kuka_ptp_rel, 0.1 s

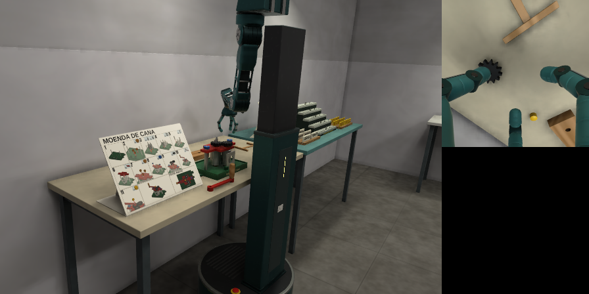R joints 35 8 92 -21 -67 -147, 391 -266 123, -1 0 -100, -41 91 1, 73, tips 0 -45 152, 39 22 152, -39 22 152. Torso joints 838. Base. Camera -896 1317 576, 62 -73 -27, -75 -66 4

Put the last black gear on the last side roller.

PTP_REL {A1 -0.86, A2 2.80, A3 -6.80, A4 -1.06, A5 3.62, A6 2.03}
GRIP(73.0)
